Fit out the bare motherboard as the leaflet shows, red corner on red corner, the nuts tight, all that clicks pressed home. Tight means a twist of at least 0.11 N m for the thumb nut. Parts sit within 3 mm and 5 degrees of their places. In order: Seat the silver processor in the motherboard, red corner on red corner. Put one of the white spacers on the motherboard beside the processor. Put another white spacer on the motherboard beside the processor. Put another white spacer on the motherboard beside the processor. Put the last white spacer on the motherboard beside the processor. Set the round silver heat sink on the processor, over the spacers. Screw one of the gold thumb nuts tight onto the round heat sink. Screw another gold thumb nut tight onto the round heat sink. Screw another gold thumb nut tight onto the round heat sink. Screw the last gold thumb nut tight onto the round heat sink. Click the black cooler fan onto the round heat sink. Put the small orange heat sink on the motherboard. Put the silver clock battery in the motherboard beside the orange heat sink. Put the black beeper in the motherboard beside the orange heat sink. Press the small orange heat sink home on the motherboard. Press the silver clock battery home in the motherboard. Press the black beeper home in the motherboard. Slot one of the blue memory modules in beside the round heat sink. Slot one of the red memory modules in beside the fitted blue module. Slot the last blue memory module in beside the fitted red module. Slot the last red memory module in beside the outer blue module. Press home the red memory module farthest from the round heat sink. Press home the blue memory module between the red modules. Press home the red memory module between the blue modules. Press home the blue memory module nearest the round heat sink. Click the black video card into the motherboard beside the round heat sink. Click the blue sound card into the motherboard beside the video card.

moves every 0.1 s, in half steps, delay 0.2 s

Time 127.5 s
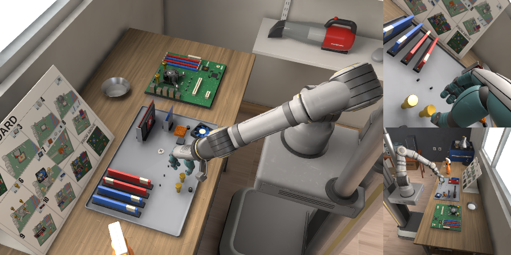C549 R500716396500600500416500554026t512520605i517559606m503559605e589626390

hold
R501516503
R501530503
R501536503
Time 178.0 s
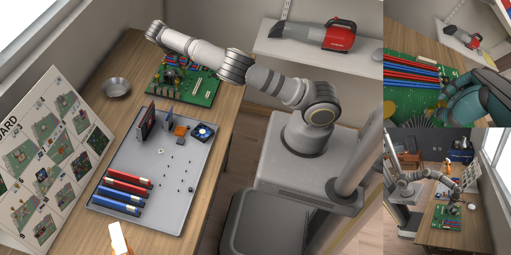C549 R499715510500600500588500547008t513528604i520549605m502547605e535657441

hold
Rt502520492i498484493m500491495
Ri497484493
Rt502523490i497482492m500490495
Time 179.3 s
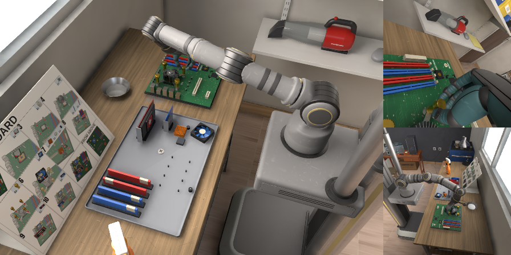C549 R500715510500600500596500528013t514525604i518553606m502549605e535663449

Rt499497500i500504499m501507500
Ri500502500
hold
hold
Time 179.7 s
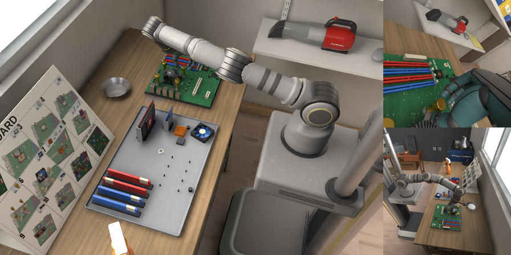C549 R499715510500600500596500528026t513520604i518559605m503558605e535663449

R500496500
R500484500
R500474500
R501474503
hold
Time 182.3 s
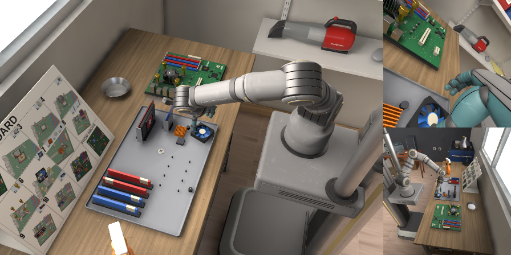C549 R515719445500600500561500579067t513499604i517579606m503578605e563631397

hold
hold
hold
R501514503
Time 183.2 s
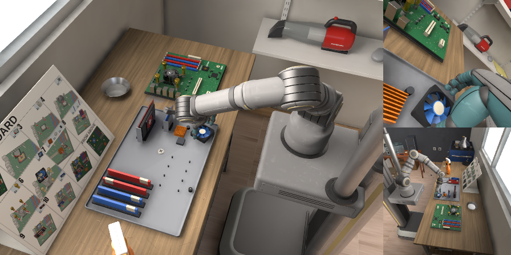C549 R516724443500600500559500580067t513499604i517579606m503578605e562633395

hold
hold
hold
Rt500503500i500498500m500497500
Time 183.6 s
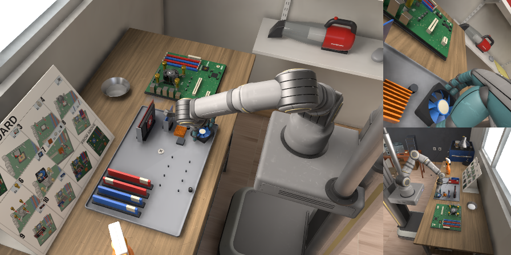C549 R516726443500600500559500581067t513499604i517579606m503578605e561634395

Rt500506500i500496500m500495500
Rm500495500
Rt500505500i500496500m500495500
Rt500505500i500496500m500495500
Rt500501500i500496500m500498500
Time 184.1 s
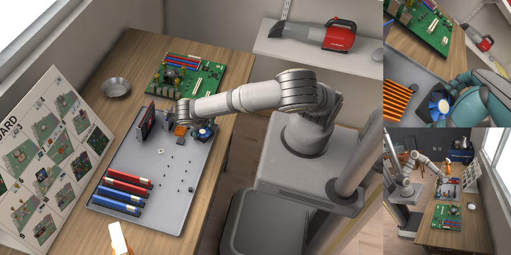C549 R516727443500600500559500581058t513504604i517575606m503574605e561634395

Ri500496500m500501500
Rt500505500i500499500m500499500
Rt500511500i500497500m500497500
Rt501516500i500493500m500495500
Rt501515499
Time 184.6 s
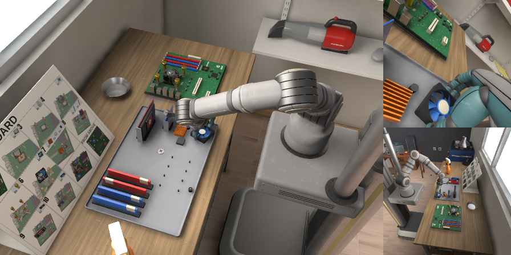C549 R515727443500600500559500581055t513505604i517572606m503573605e561634395

Ri500491500m500493499
R501496503
R501482503
R500460507
R498430534500494500500
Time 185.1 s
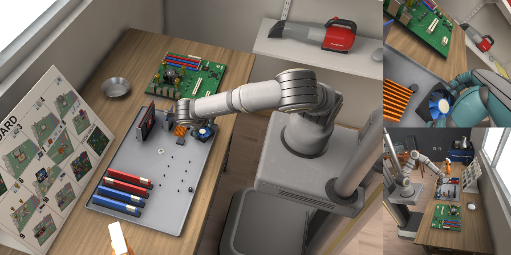C549 R516726443500600500559500581052t513507605i518572606m503572605e561634395

R495408567500488500500
R485412615500480500500
R476432653500474500500
R456452676500472500500
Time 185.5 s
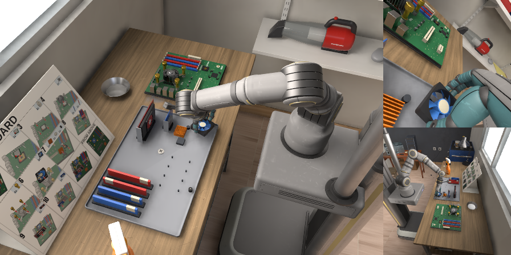C549 R515718446500600500557500582052t513507605i518572606m503572605e564630398

R437464684500472500500
R417472679503472499500
R402478672503474499500
R398488660502476501500
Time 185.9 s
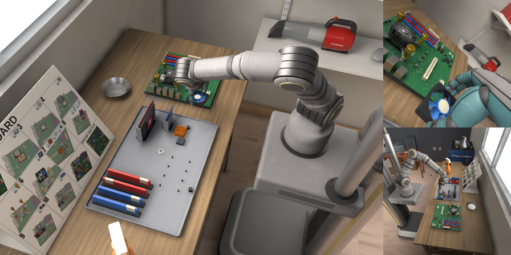C549 R510709469500600499546501589052t513507605i518572606m503572605e560628407

R400498645500478500500
R420514615499484502500
R441526584499488502500
R464526548501492503500
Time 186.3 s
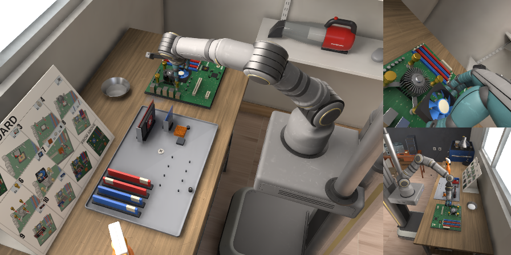C549 R495706494501600500534500594052t513507605i518572606m503572605e546636421

hold
hold
hold
hold
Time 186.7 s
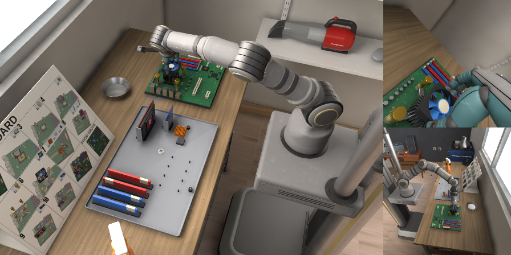C549 R488709504501600500530500596052t513507605i518572606m503572605e540643429

hold
R500506500500498500500
R500514500
R500518500
R500518500500498500500
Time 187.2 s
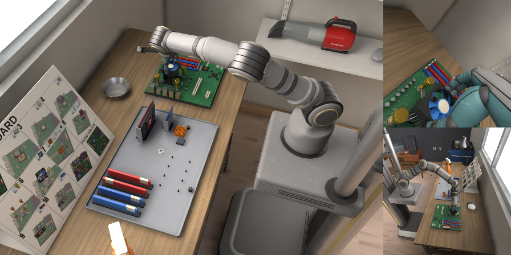C549 R487710504500600500529500596052t513507605i518572606m503572605e540643429

R500514500
hold
hold
hold
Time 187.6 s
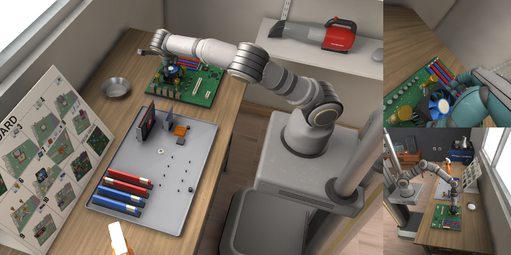C549 R487712504500600500528500596052t513507605i518572606m503572605e540644429

R499502502
hold
hold
hold
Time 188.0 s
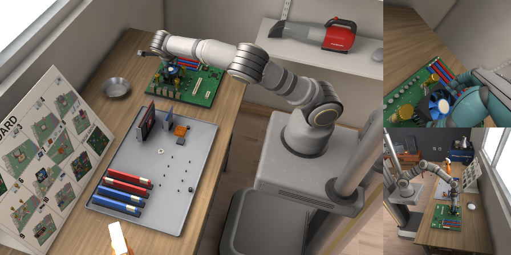C549 R487713504500600500528500596052t513507605i518572606m503572605e540644429

R501500503499500502500t500519498i500489499m501493499
R501504503500502504500t502533493i499479497m501488498
R502510501t504545485i499471493m501483496
R502518501i499471493
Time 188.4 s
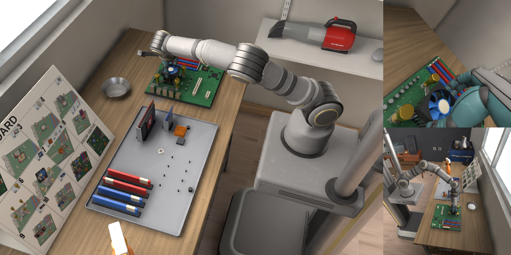C549 R487713504500600500528500596052t513507605i518572606m503572605e540644429

R502524501499500502500t505546484i500470493m500482496
R501528503
R501534503t505546483
R499538502
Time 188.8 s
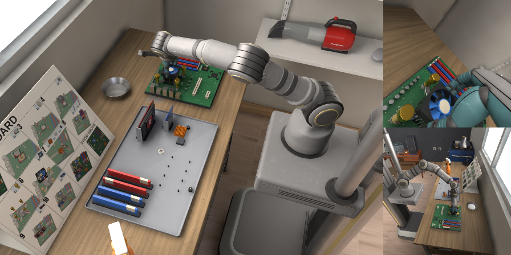C549 R487714504498600500528500596050t512508605i517571605m504571605e540644429

R499536502
hold
R500522500
R500510500
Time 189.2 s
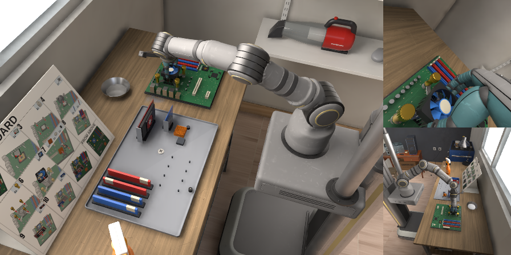C549 R487715504497600501528500596050t512507604i518570605m504570604e539644429

R500496500
R500490500
R500490500
hold
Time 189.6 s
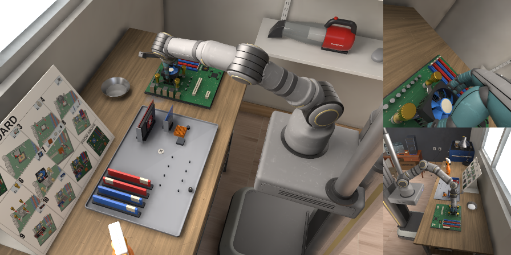C549 R487715504497600500528500596050t512507604i518570605m504570604e539644429

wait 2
Rt502525496i499485498m500491499
Rt500499500i500499500m500499500
Ri500501500m500501500
Rt500499500i500501500m500501500
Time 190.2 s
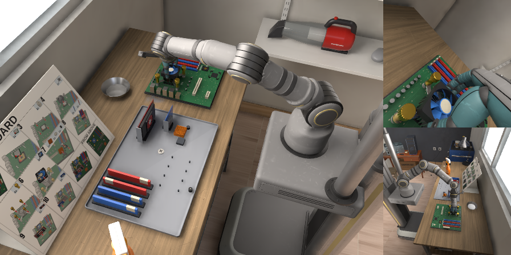C549 R487715504498600500528501596051t512508604i518570605m504571605e540644429

R500496500t500499500i500502500m500502500
Rt500498500i500502500m500502500
Rt501492499i500508500m500508500
Rt501495500i500507500m500507500
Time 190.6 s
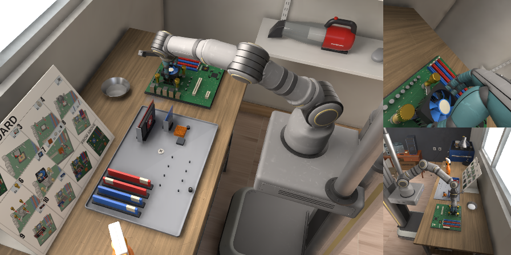C549 R487714504498600500528501596056t511504604i518573605m504573605e540644429

Rt501499500i500503500m500503500
Ri500498500m500499500
Rt500502500i500497500m500497500
Rt500501500
R502498501
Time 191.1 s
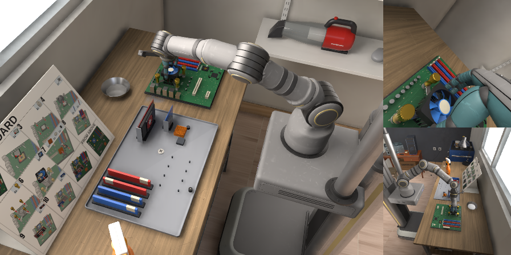C549 R487714504498600500528501596065t512501604i518578605m504579605e540644429

R502496501t500501500
R502484501
R501466503
R499460502
R499468502
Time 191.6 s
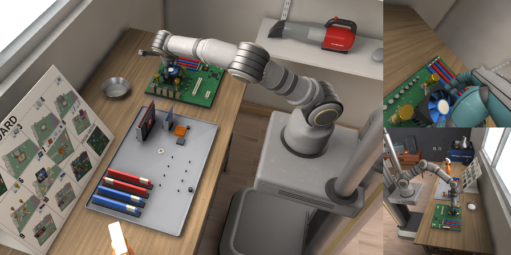C549 R487713504498600500528501596063t512502604i518577605m504577605e540643429

hold
hold
hold
hold
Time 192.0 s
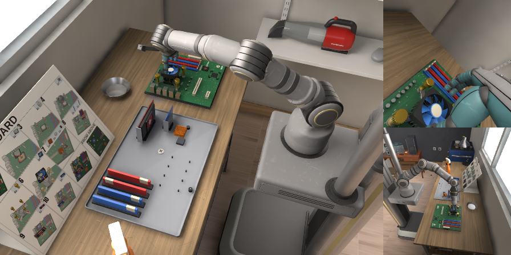C549 R487708504498600500528501596063t512502604i518577605m504577605e541642429

R512488477t500504500i500498500m500497500
R526480448t500507500i500495500m500495500
R546484404m500495500
R562498369501502498500t500506500i500495500m500495500
R565516343i500495500m500495500
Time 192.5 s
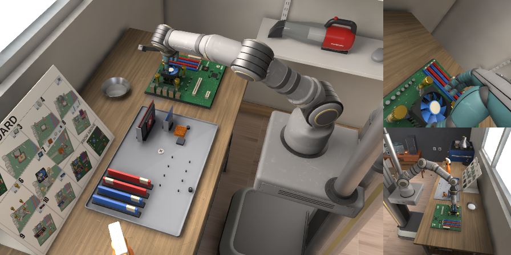C549 R488707502498600500528501596057t513505604i518575605m504575605e543640427

R562528330499502497500t500501500i500499500m500499500
R544538321499502497500t501512499i500493499m500496499
R521542320t500501500i500498500m500498500
R496548327500502496500t501511499i500492499m500495499
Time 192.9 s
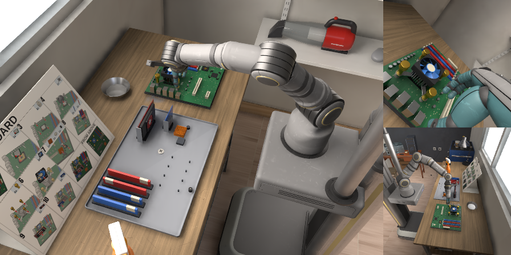C549 R497708481498600500529500596047t513510604i518569605m504569605e553631413

R480550346t500495500i500502500m500500501
R477554382499502497500m500501500
R481552419
R489540456m500501500
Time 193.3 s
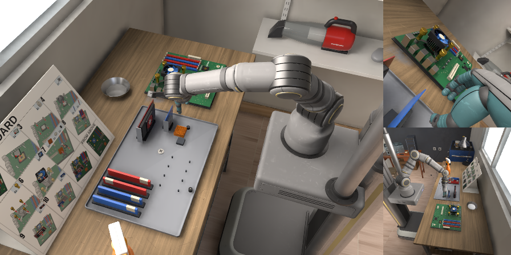C549 R499714457499600501529500596035t513518604i518564605m504566605e558632402

hold
hold
hold
R500500500498500499500
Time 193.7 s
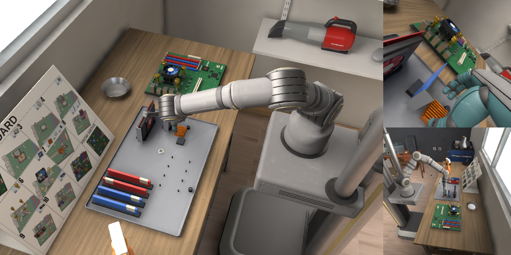C549 R496721444500600501530499595044t513511604i518568605m504568605e556636398

hold
hold
R499512502
R499524502
R499530502
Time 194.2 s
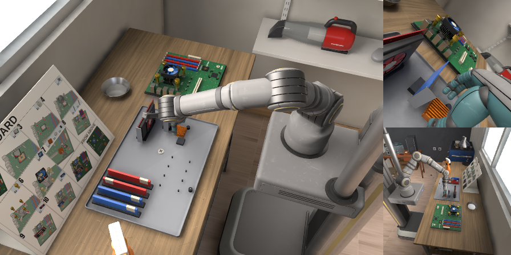C549 R496722444500600500530500595044t513511604i518568605m504568605e556637398

R501526503
hold
R501508503
hold
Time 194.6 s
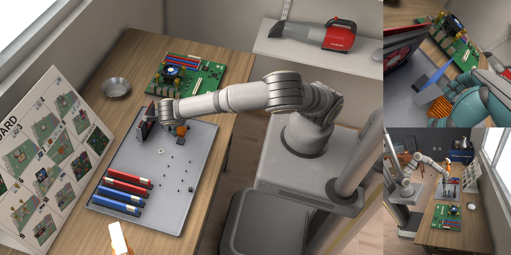C549 R496725444500600500530500595044t513511604i518568605m504568605e555638397

hold
hold
Rt500503500i500497500m500497500
Rt500505500i500495500m500495500
Rm500495500
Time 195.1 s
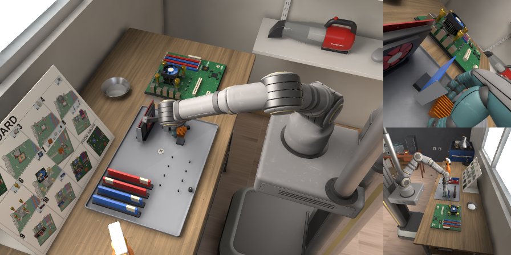C549 R496726444500600500530500595044t513511604i518568605m504568605e554639397

Rt500504500i500495500m500495500
Rt500503500i500496500m500495500
Rt500503500i500496500m500495500
Rt500499500i500501500m500499500
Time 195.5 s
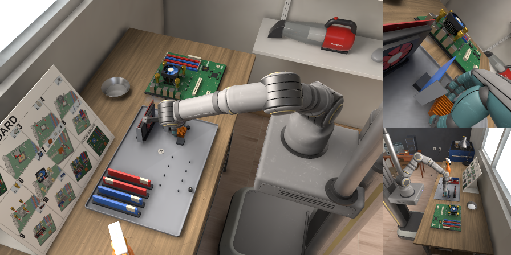C549 R496726444500600500530500595034t513516604i518562605m504562605e554639397

Rt500505500i500498500
Rt500511499i500495499m500498499
Rt501514497i500492498m500496498
Rm500495498
Rt501513497i499491498m500493498
R501496503m500494499
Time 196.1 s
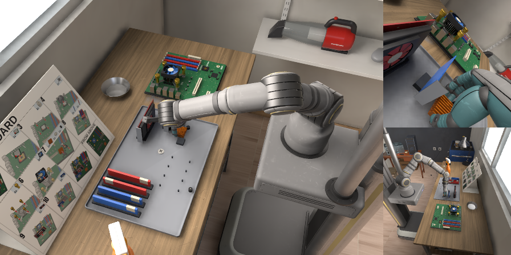C549 R496726444500600500530500595031t513517604i518560605m504561605e554639397

R501484503
R504468509
R515452537
R531444572
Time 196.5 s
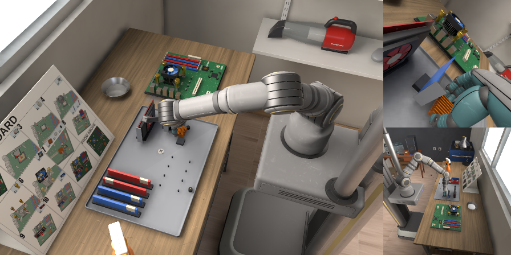C549 R496725444500600500530500595030t513517604i517560605m503560605e554639397

R550450611
R563462640
R572476657
R574486665
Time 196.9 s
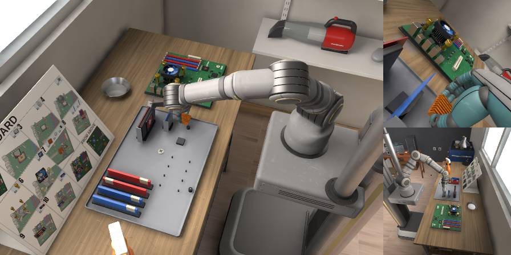C549 R500718454500600500530500595030t513517604i517560605m503560605e557633401

R576492666
R575496663
R574500658
R570504651
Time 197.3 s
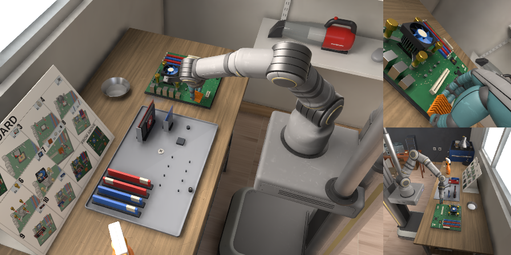C549 R511716479500600499530501595030t513517604i517560605m503560605e558628410

R566508644
R559514631t500514497
R547520605
R536526577
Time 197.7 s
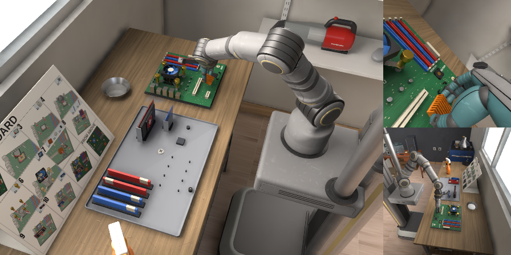C549 R520716499500600499530501595030t513517604i517560605m503560605e555627420

R522522546
hold
hold
hold
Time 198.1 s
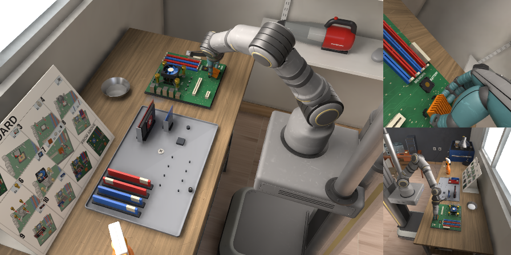C549 R527719513500600499530500595030t513517604i517560605m503560605e552630429

hold
R497500501499500490500
R496502502496498479500
R495504501495496469500
R495504501493496465500
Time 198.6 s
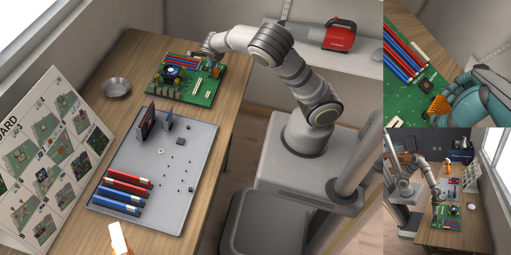C549 R527720514501600500530500595030t513517604i517560605m503560605e551630430

R495504501494496464500
R495506501493496465500
R496508502495498474500
R498510503
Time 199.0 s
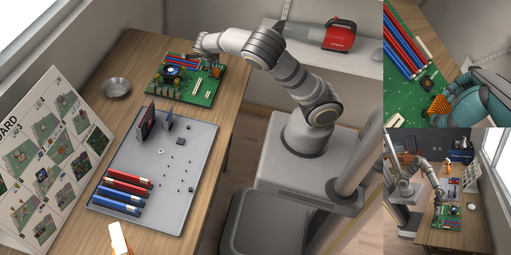C549 R527721514517598497528498596030t513517604i517560605m503560605e547634431

R499508502
R499506502
hold
hold
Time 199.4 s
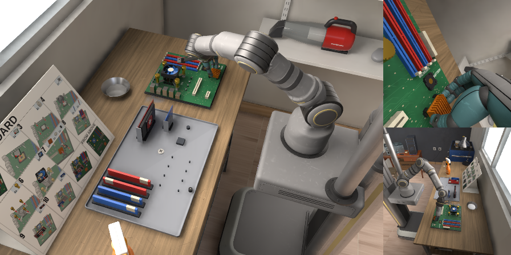C549 R527722514528596495527497596030t513517604i517560605m503560605e544638432

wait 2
Rt499510498i501494499m500496499
Rt500503500i500498500m500499500
Rt500499500i500501500m500501500
Rt500499500i499501500m500501500
Rt500499500i500502500m500502500
Rt500498500i500503500m500503500
Rt500497500i500504500m500504500
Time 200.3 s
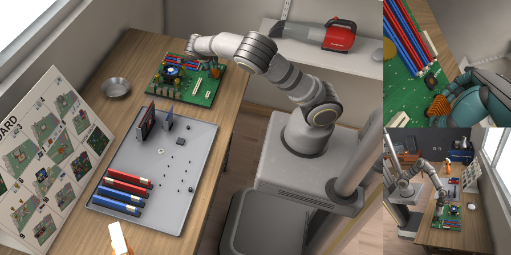C549 R527722514528596495527497596034t513515604i517561605m503561606e544638432

Rt500497500i500502500
R500500500t500499500i500502500m500503500
hold
hold
hold
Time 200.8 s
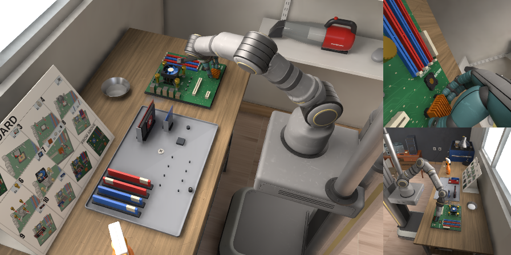C549 R527722514528596495527497596041t513512604i517565605m503566606e544638432

hold
R502490501i501501500
R502480501
R502478501
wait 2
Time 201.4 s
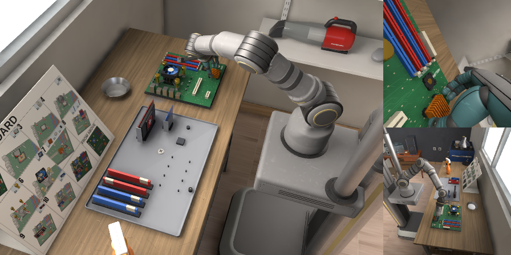C549 R527721514528596495527497596042t513512604i518566605m503567606e544638432

hold
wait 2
Rt500497501i499503501m500496498
Rt500491501i498511501m500482489
Rt500483500i496517500m501472473
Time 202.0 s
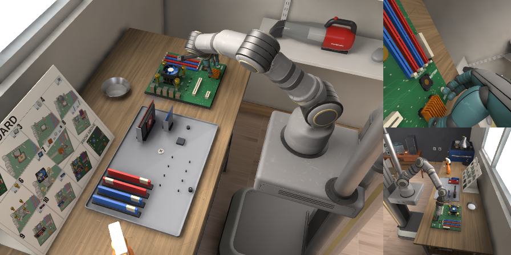C549 R527720514528596495527497596042t513512604i518567605m503567606e545637432

Rt500481498i496518498m502477465
Rm501488473
Rm501499486
Rm500499493
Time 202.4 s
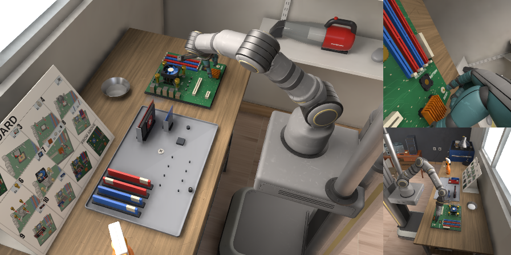C549 R527720514528596495527497596052t513497605i515584605m504539579e545637432

Rm500500496
R498494499t500507501i499498501
R495470492t500510498i499492501
R489442479501498503500t500513493i499489496
